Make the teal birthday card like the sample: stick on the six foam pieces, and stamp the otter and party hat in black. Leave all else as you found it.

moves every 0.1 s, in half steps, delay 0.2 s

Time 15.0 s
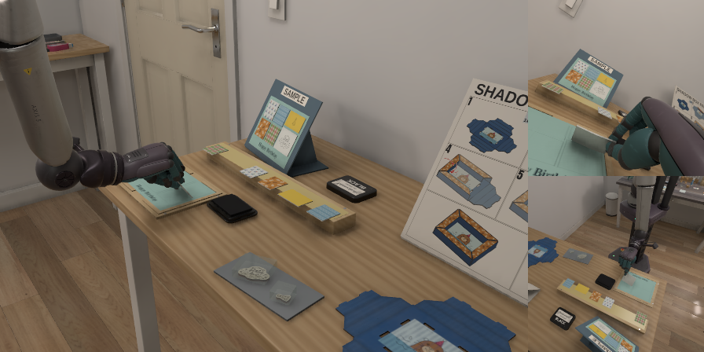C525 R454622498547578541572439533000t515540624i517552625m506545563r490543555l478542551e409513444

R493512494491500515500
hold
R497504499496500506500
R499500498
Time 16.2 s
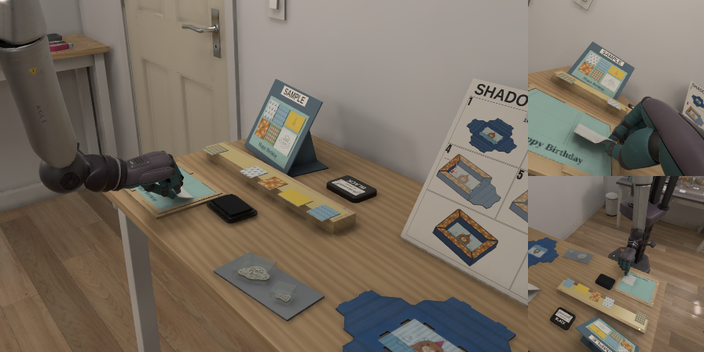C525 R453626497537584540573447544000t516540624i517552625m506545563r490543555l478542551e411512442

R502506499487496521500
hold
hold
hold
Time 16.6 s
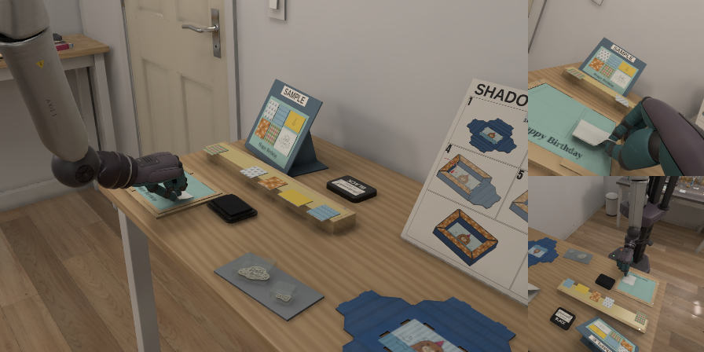C525 R453627497526589537574457552000t516540624i517552625m506545563r490543555l478542551e413510437

hold
R497498499
R498500501499502503500
R500504500492502512500
R503508501485502521500
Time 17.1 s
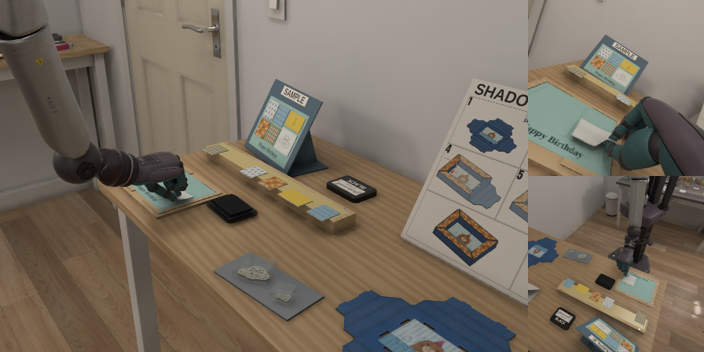C525 R453627497525590536574458552000t516540624i517552625m506545563r490543555l478542551e412509437

R504506500480502530500
R505504502475500534500
R505502502474500537500
R505502502475500538500
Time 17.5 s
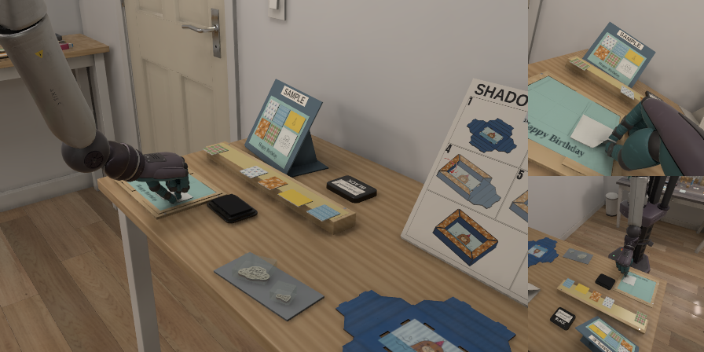C525 R453629497515595528579472554000t516540624i517552625m506545563r490543555l478542551e411507435

R505506502475500538500
R503508503476500536500t501507498
R501508502482500525500
R497508499
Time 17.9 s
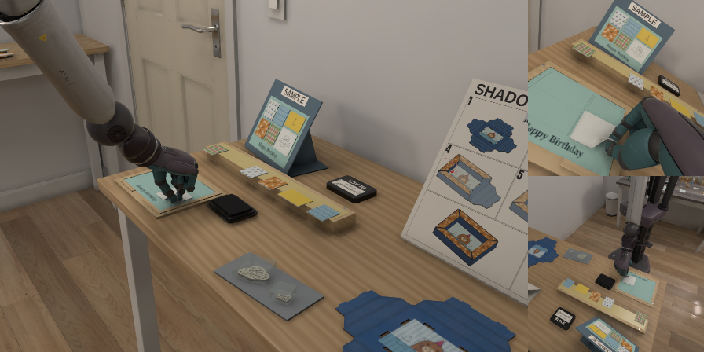C525 R454629497497599516582493556000t516541623i516552625m506545563r490543555l478542551e408505435

R495508498496500506500
hold
hold
hold
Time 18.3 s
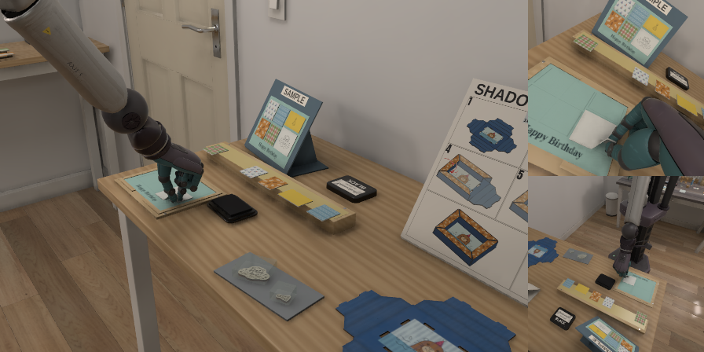C525 R454629498486599509583506556000t516540624i517552625m506545563r490543555l478542551e405505438

R494510496t501504499i501496499
Rt501500500i500499500
R494512496t500498500i500502500
Rt500496500i499505500
Rt500490500i499513500m500499503r500499502l500499501
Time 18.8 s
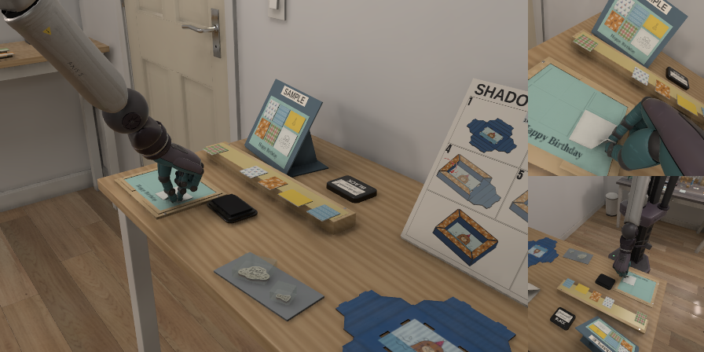C525 R454629498486599509583507556000t516539624i517552625m506545563r490543555l478542551e405505438

Rt499489500i498516500m500499505r501496504l501497503
R494508496t499489500i498517500m500499503r500499505l500498504
R492504497497500499500t499491500i497518502m500500506r500499503l501498506
R489502494490498496500t499491500i497519503m500500505r500500506
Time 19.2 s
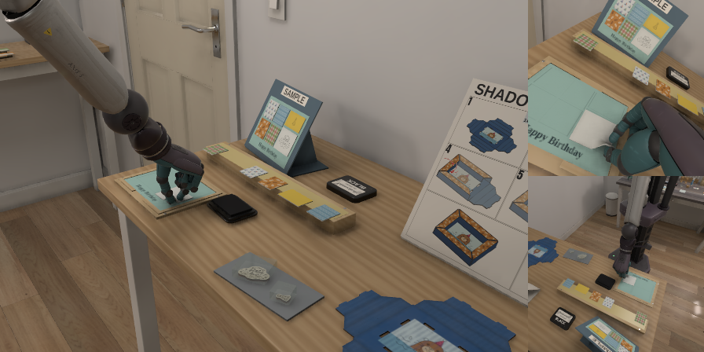C525 R454629498486599509583507556002t516532624i517554623m506544566r490542557l478541552e405505438

R484500492478498489500t500502500i499509503m500500506r500499506l501500505
R479500491469500487500t501514498i500496501m500500501r500500502l501501501
R479500491465500484500t502524494i502484497m500500497r500500497l501501498
R477502490463500485500t503523492i503479494m500500497r500500497
